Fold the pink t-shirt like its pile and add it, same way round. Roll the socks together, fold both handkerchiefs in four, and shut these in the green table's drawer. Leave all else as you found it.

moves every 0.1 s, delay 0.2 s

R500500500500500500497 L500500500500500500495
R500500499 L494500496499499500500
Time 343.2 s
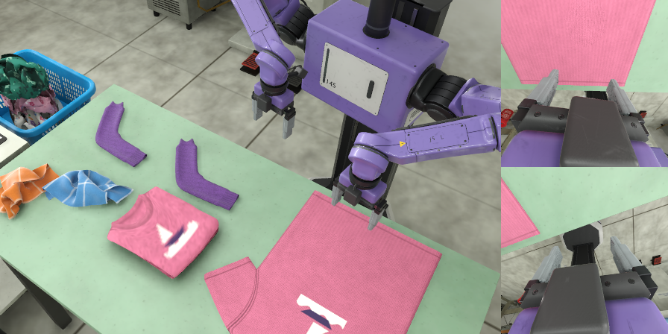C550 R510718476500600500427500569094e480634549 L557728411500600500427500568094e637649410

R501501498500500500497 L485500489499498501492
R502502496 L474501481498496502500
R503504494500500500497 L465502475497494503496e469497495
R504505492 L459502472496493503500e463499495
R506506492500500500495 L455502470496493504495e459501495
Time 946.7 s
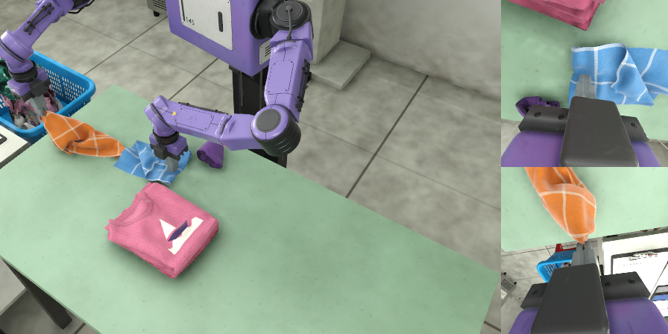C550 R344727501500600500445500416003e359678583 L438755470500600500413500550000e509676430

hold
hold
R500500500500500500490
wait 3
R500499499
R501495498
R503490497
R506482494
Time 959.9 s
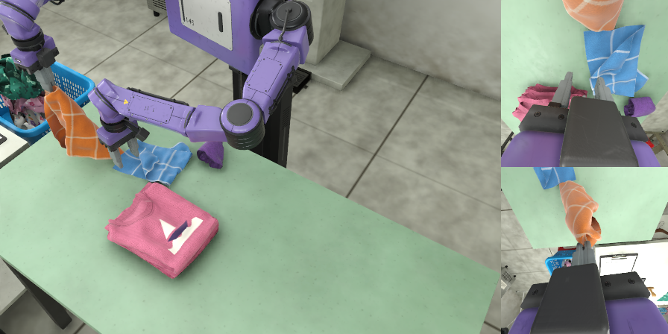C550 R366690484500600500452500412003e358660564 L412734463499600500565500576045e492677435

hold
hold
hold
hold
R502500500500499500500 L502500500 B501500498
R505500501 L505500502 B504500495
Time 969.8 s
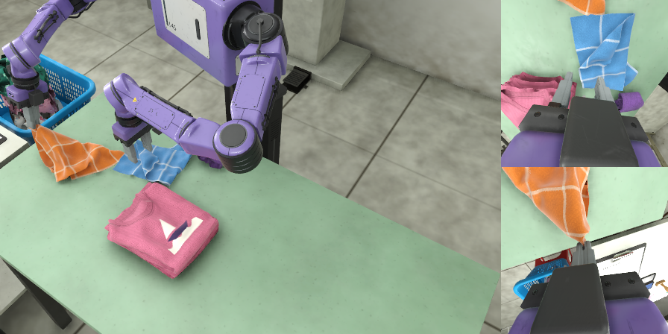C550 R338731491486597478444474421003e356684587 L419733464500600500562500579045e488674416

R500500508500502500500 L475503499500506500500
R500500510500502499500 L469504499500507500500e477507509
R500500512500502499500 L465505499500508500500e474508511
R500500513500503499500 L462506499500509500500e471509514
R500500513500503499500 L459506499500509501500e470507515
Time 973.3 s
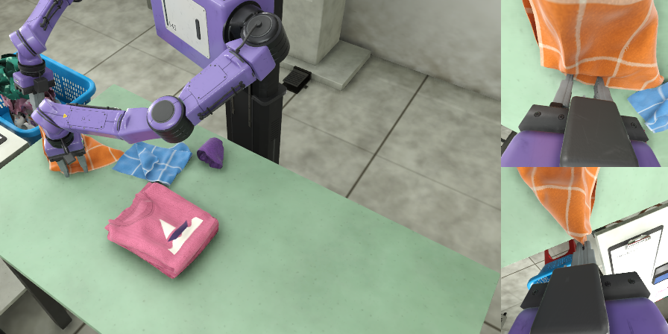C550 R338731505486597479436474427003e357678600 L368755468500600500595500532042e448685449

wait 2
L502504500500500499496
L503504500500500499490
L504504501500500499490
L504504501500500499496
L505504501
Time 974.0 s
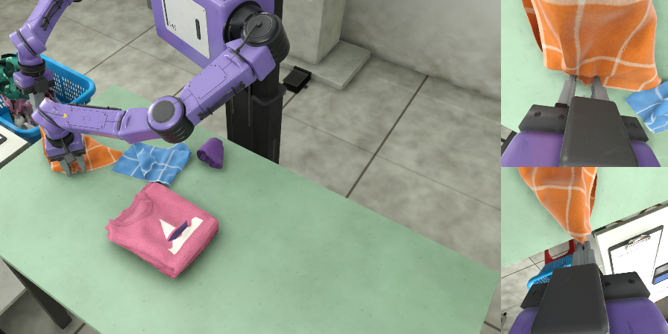C550 R338731505486597479436475427003e357678600 L368755468500600500595500532032e448685448

L505504501500500499495
L506504501
L506504501500500499496e504505498
L506504501e505506499
L506504501500500499495
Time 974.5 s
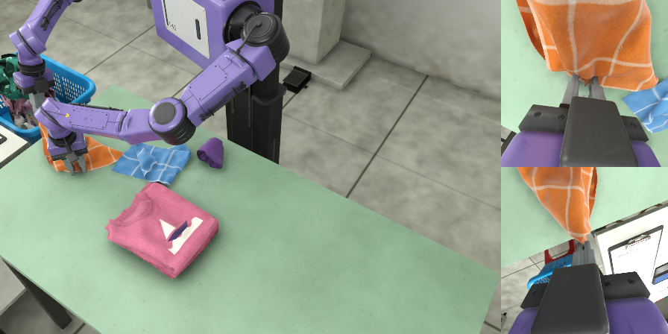C550 R338731505486597478436475427003e357678600 L370755469500600500595500532019e450685447

L505504501
L505504501500500499495
L505504500
L505504500500500499497
L505504500
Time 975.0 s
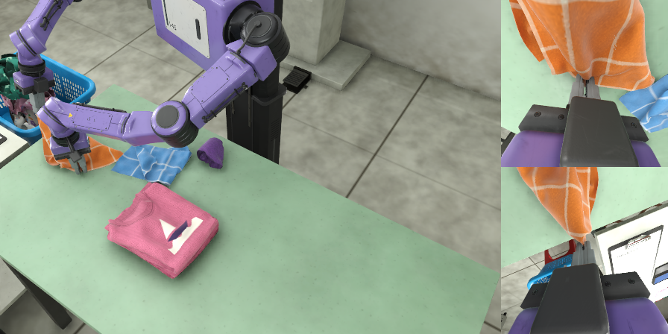C550 R338731505486597479436475427003e357678600 L372755470500600500595500532009e451686446

L504504500500500499495
hold
hold
L502504500
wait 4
L502499499
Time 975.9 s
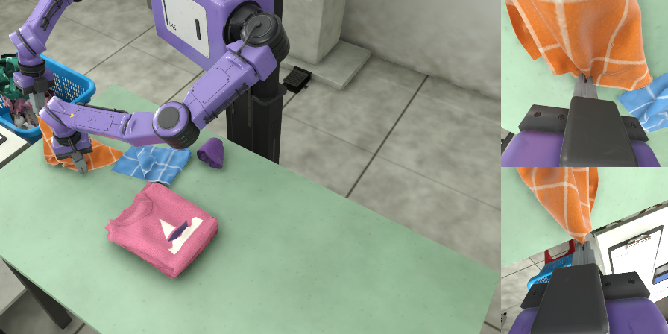C550 R338731505486597479436475427003e357678600 L373755470500600500595500532002e452687445

L503494499
L503487499
L502481499
L502479499
L502479498e502494494
L502481499
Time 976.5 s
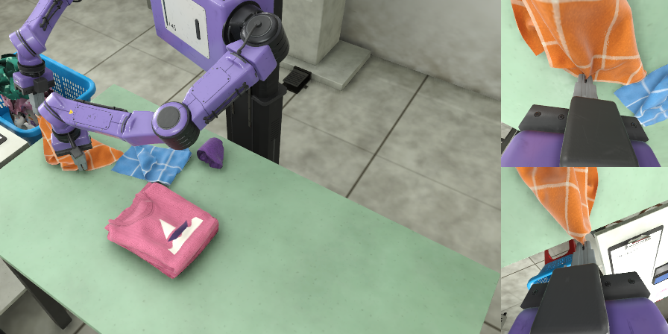C550 R338731505486597479436475427003e357678600 L374749470501600500595499532002e452684442

L502485499
L501491500
L500496500
L500499500
hold
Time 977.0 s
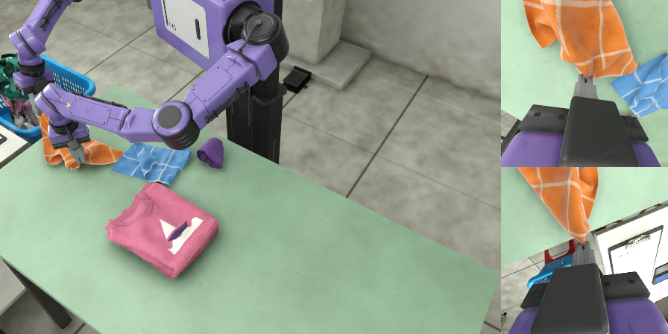C550 R338731505486597479436475427003e357678600 L374743469501600500595499532002e452682441

hold
R503493499502501499500 L503498500500499500500
R507486499504501497500 L507495501500497501500
R510478499507501495500 L510493502500495501500
R513475499508501494500 L512492502500493500500
R514471499509501494500 L514491502500492500500
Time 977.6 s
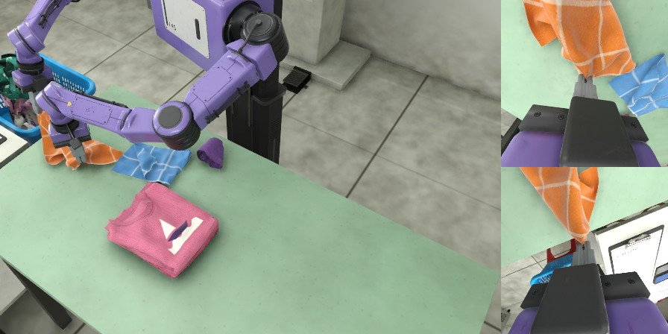C550 R340727505489598483435479427003e356677598 L376742470500600500594500534002e454681439

R515470500509501494500e492489481 L514490503500492500500
R516471501509501494500e493490482 L514490503500492500500
R517472502508501495500e494489484 L514491504500491499500
R516475503507501496500 L514492504500491499500
R515479504505502497500 L513493504500492500500
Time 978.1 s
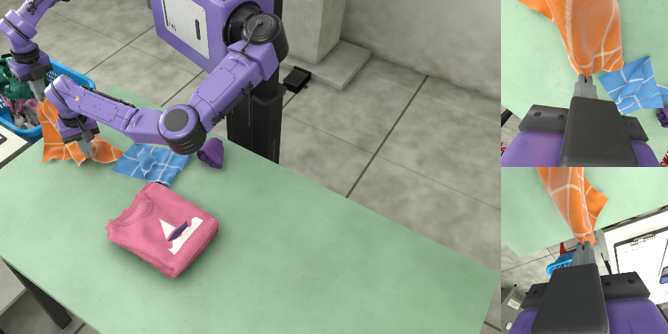C550 R347714505497600495433495426003e352672591 L382738471500600500589500546002e458679434

R515483505 L511493503500492500500e507498494
R516486507 L510494504500492500500
R516487509500501499500 L509495504500492500500
R516488511 L509495504500492500500
R516489512501502499500 L508495504500491499500
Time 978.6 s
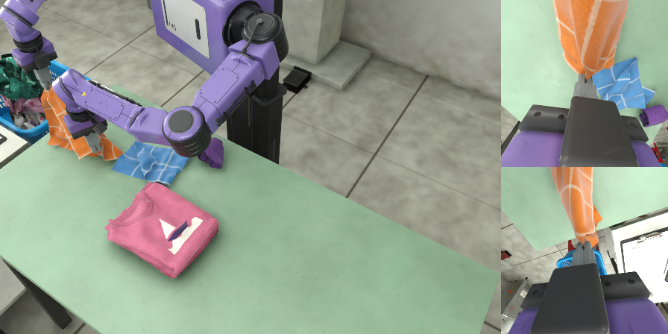C550 R354707508499600499431499427003e351667591 L387735473500600500582500557002e460677431

R517491512e501496508 L509496504500491499500
R516492512 L508496504500492499500
R515493512500501500500 L507497503500493500500
R512494511 L505497503500494500500
R510496510 L504498502500495500500
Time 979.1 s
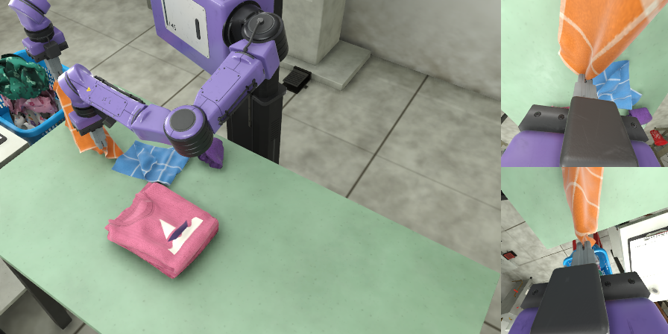C550 R361702513500600500430500429003e352664595 L391733474500600500574500567002e461675429

R506498506 L503499501
R503499503
hold
hold
hold
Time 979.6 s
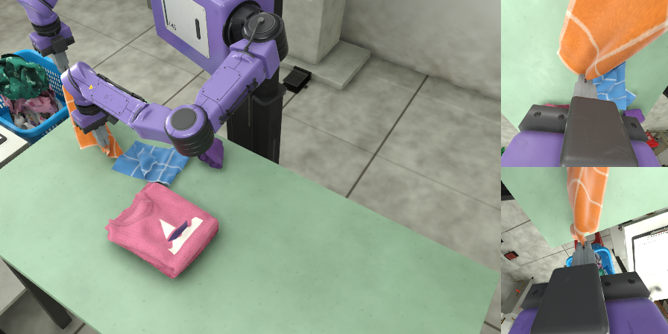C550 R364702516500600500429500429003e352663597 L392732475500600500571500570002e462674428

hold
hold
hold
hold
hold
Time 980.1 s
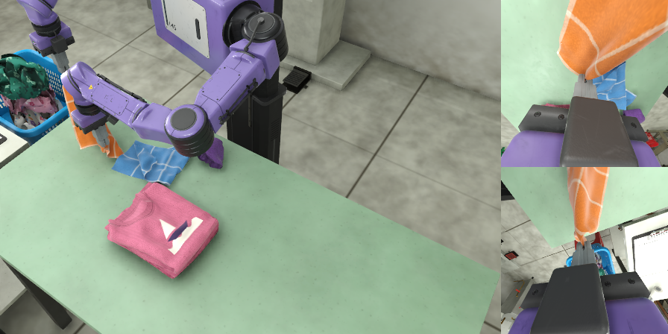C550 R364701516500600500429500429003e352663597 L392732475500600500571500570002e462674428

hold
hold
hold
hold
hold
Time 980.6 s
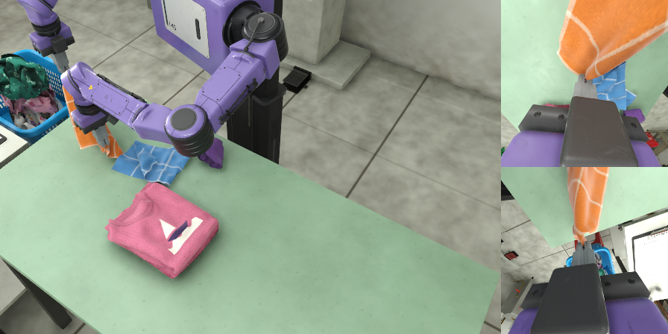C550 R364702516500600500429500429003e352663597 L392732475500600500571500570002e462674428

hold
hold
hold
hold
hold
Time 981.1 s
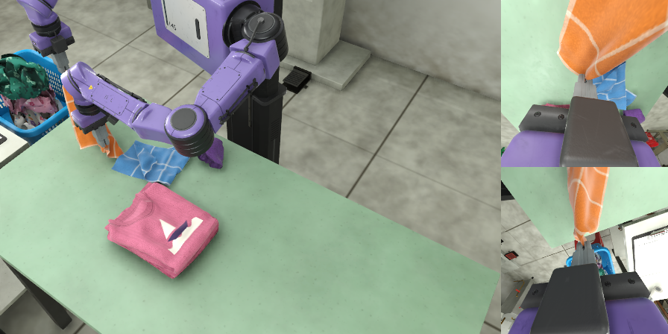C550 R364702515500600500429500429003e352663597 L392732475500600500571500570002e462674428

hold
hold
R497502498499500500500 L499500499499499501500
R493504496498499501500 L498501497498498501500e501503500
R489506493497498502500 L497501496497498502500
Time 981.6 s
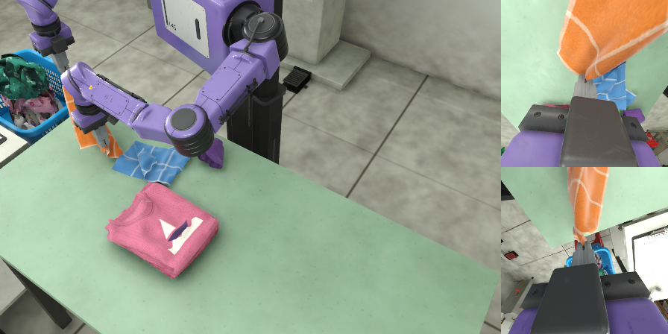C550 R364702515500600500429500429003e352663597 L392732475500600500571500570002e462674428

R487508492496498503500 L497501495496497503500
R485509490495497504500 L496501494495497504500
R484511490494497504500 L496501493494497504500
R484511489494497504500 L496501493494497503500
R484511489494497504500e503512502 L496501493495497503500
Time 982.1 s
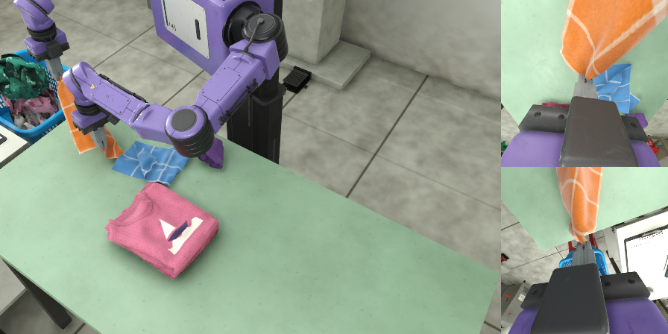C550 R358705512496600494432492427003e353666597 L390733472495600493568508573002e462674428

R484511489495497504500 L496502494495497504500
R484512489495497504500 L496502494495497504500
R484512488495498504500 L497503494495497504500e501503500
R485512487495497504500 L497502494496497504500e501504500
R484512487495497504500 L497503494496497504500
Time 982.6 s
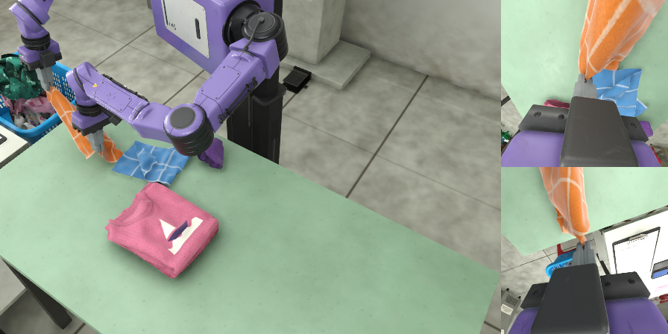C550 R350711507491599486436483425003e354671597 L388734470490598485564518575002e462673429

R484513487495497504500 L496503494496497504500
R485513487495498504500 L496503494495497503500
R486513488495498504500 L496503495495497503500
R487513488495497504500 L497503495495497504500
R487514488496497504500 L497503495496497504500
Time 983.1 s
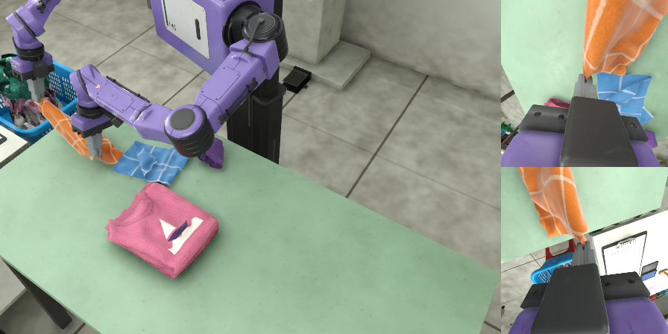C550 R343717501486597478441474424003e354675596 L387735467486597478559526576002e461674429

R488515488496497504500 L497503495496497504500
R488515488496497504500e503512497 L497503495496497504500
R488515488495497504500 L497504495496497504500
R489515489495497504500 L497503495496498504500
R489515489495498504500 L497503495496498504500
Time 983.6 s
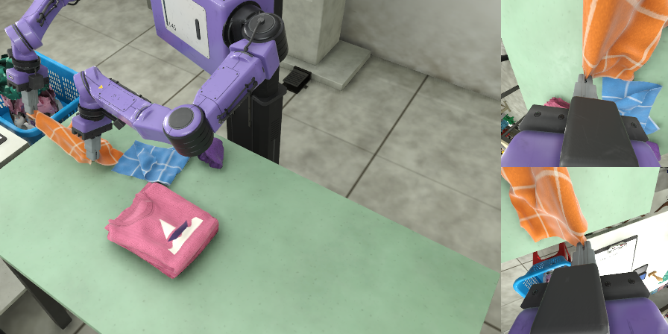C550 R337724495481594472446466423003e355679594 L385737464481594471553535577002e461674429

R490516488495498504500 L497503495495498504500e501505501
R490517487495499504500 L497504495495498504500
R490519487495499504500 L497505494495499503500
R490520487495500504500 L496505494495500503500
R490520487494500504500 L496505494495500503500
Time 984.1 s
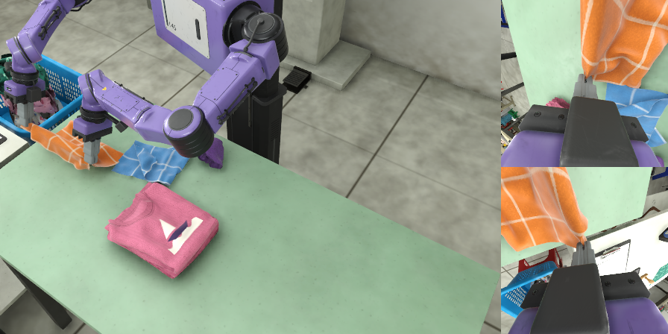C550 R333731490477591465451458424003e356683592 L384738462477590464549543576002e461676430

R491518488494500503500e505512496 L497505495495500503500
R493515490495500503500 L498504495496500503500
R496509494
R499504497
hold
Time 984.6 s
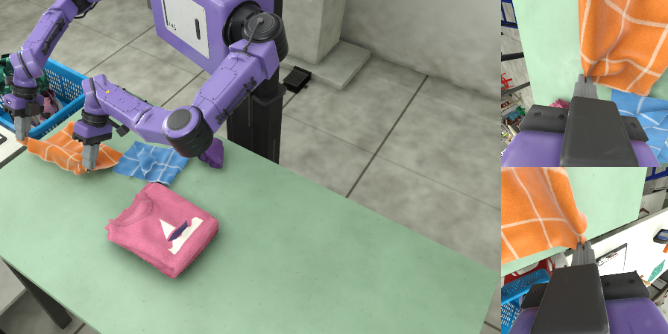C550 R329739485473587458453450427003e358687590 L382740460473587458547550573002e461677430

hold
hold
hold
hold
hold
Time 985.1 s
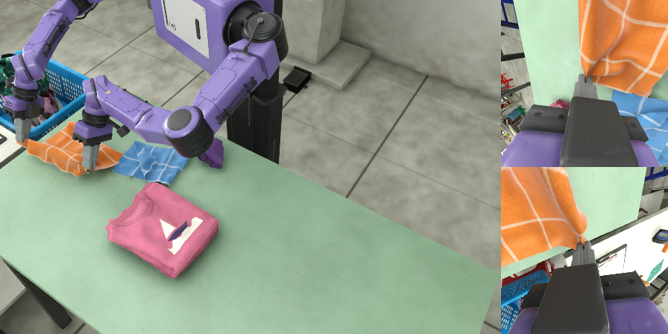C550 R329739485473587458453450427003e358687590 L382740460473587458547550573002e461677430

hold
R499501499498500501500 L499501498497500502500
R498504497496500503500 L498503497495500503500
R497507496493500504500 L498505496493500504500
R498508496492500505500 L499506496492500505500
R498509497492500505500 L499506496492500505500e500508503
R498508497492500505500 L499506497493500505500e500507503
R499508498494500504500 L499507498495500504500
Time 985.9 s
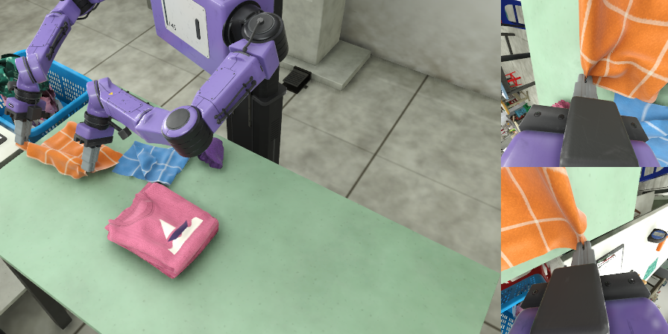C550 R328741483469582451455442432003e359689593 L381742458468581451544558568002e460678431

R499507499496500503500 L500507499496500503500
R500508501497500502500 L502507501497500502500
R501507502498500502500 L503506502
R502507503498500501500 L503506504498500501500
R502506503 L503507505
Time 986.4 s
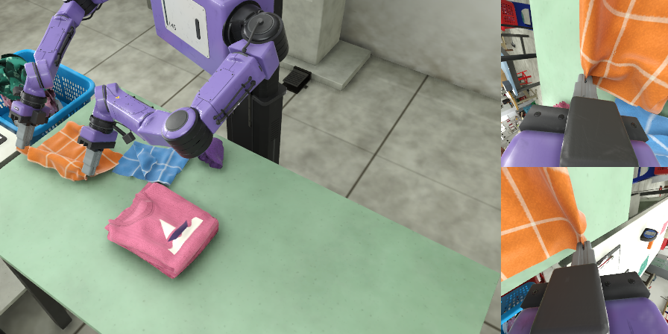C550 R327745483465576445459435436003e361691595 L381745458464576446541565564002e460680432

R502506503499500501500 L504507506
R502506504499500501500 L505507506499500500500
R503506504 L505506507
R503506504 L504506506
R503506504e503504503 L504506506
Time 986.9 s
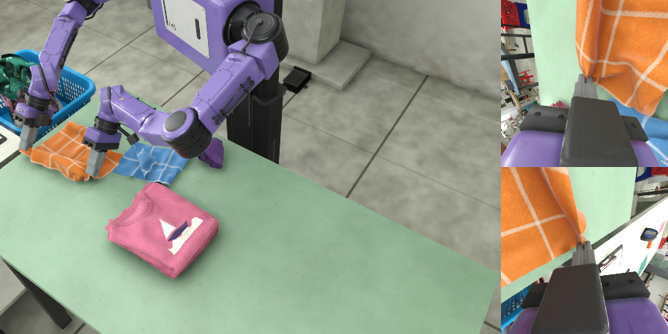C550 R328748484464575444459433437003e362691597 L383748460464575444541567563002e459681434

R503506505501500500500e503504503 L504506506501500500500
R503505506502500499500 L505505506
R503505506 L505504506502500499500
R503504505502500499500 L504504505
R503503504 L503503505502500499500
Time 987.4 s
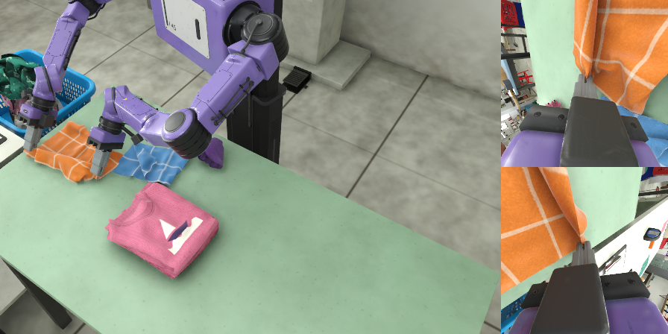C550 R330751486464575445459434437003e363692598 L385751463464575445541566563002e459683435

R501502503 L502502503501500499500e502505501
Le502504500
hold
hold
R500499500
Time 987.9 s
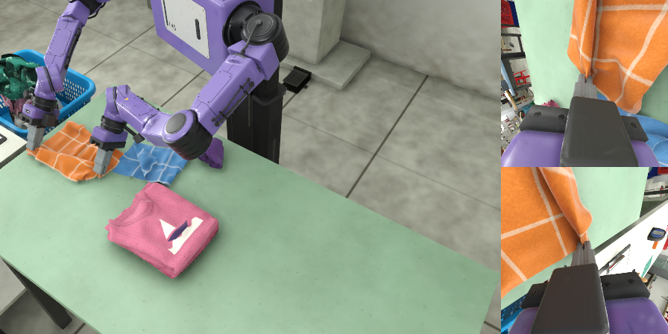C550 R331752488465576446459436436003e363692599 L386752465465577446542564564002e459684435

hold
R499500499502500499500 L500500499501500499500
R498501498503500498500 L499501497503500498500
R497501496505500497500 L498502495505500497500
R496502496506501496500 L498502494507500496500
R496502495508501495500 L498502494507500495500
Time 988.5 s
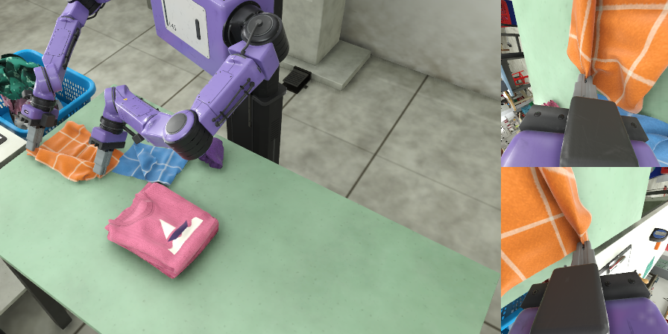C550 R330752487467579448457439434003e362692597 L385752464467579449543561566002e460684434

R496502494508500495500 L498502494508500495500
R496502494508500495500 L497502494508500495500
R496502495508500495500 L497501494508500495500
R496501495509500495500 L497501494508500495500
R496500495509500495500 L497501494508500495500
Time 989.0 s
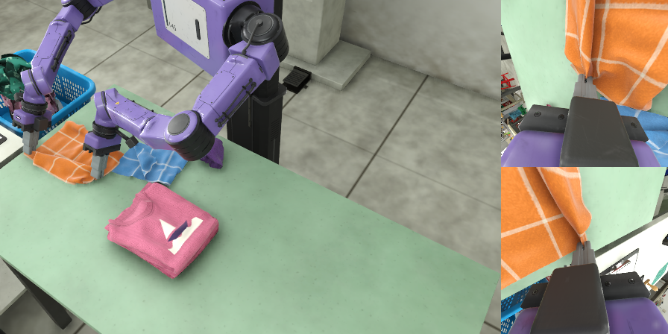C550 R329753485473587458453450427003e360692589 L384753461473587458548550573002e461682432

R496501494509500495500 L497501494509500494500e504501498
R496501494509500494500e499501476 L497501494509500494500
R496501494509500494500e500501475 L497501494510500494500
R496500494509500494500e500501474 L497501494510500494500
R496500494510500495500 L497500494510500494500
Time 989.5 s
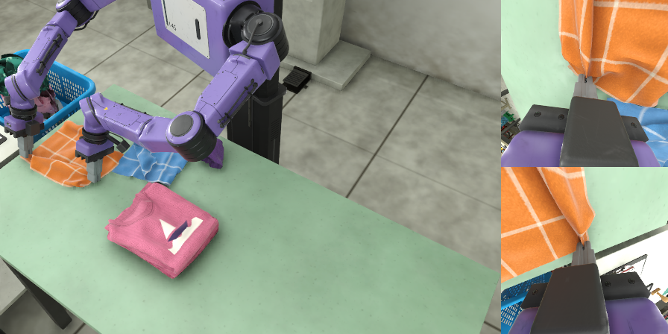C550 R327753482482594471449465421003e359691579 L382753459481594471551535578002e462682431

R496500494510501495500 L497501494509500494500
R496500494509501495500 L497500493509500494500
R496500495509500495500 L497500494508500495500
R496501495508500495500 L497500495508500495500
R497501496507500495500 L498500496507500496500
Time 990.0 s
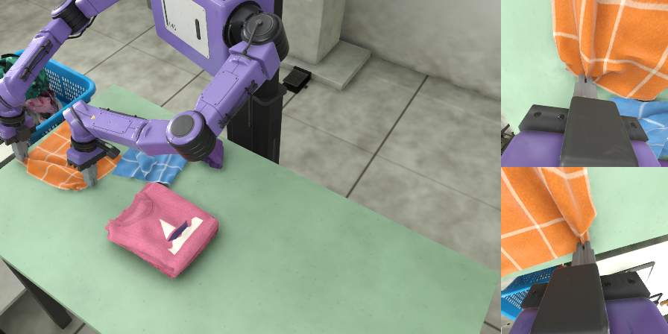C550 R325754479490598484446481418003e359690567 L381754456490598485554518582002e462681431

R498500496506500496500 L498500497507500496500
R498499497505500497500 L499500497505500497500
L499500498503500497500
R499500499502500499500 L500500499
R500500500501500500500
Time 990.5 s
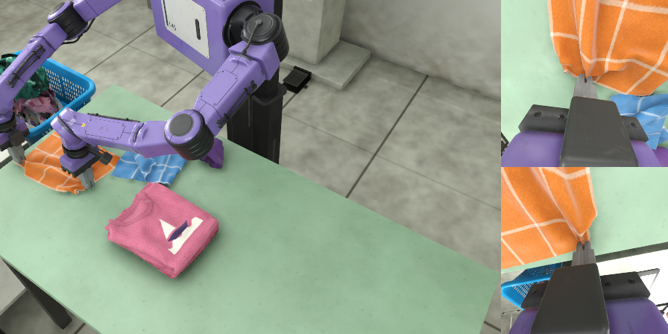C550 R324754478496600493445492417003e359688558 L380754454496600494555508583002e461681432

R500500500
hold
hold
R500501500501500499500 L500501500502500500500
R500503500503500499500 L500503500503500499500
R499504500504500498500 L500504499504500498500
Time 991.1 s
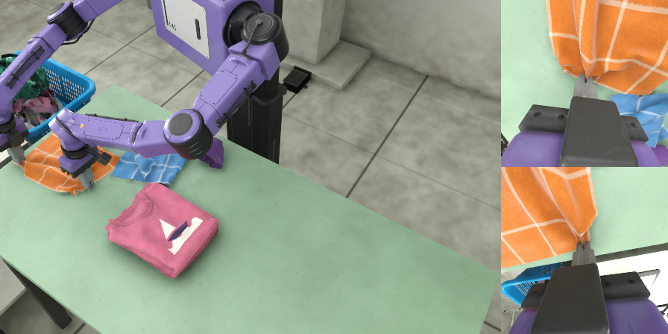C550 R324754478496600494445493416003e360688557 L380754454496600494555507583002e460681433

R499504500504500498500 L500504499504500497500
R499504500504500498500 L500504499504500497500
R500504500503500498510 L500504500503500498510
R499504500502500498505 L500503499502500498505
R499503499501500499497
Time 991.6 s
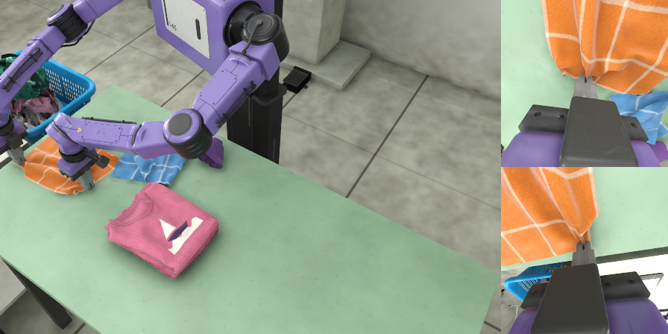C550 R324755478499600499445499416004e361687552 L380755454499600500555501584002e459682434

R499503498 L499503498500500499506
R499503498500500500504 L499503498500500500510
R498503498 L499503498
R498503498500500500504 L499503497500500500504
R498503497 L498503496e500504502
